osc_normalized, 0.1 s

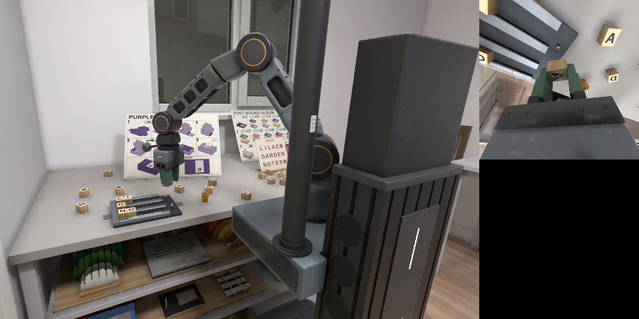R 377 327 826, 0 0 -100, 68 -73 0, 28. Base. Camera -454 525 1119, 85 -47 -26, -48 -88 3

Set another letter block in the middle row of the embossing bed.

[-0.027, 0.132, 0.001, 0.004, -0.004, 0.226, 0.51, 0.000, 0.000, 0.000]
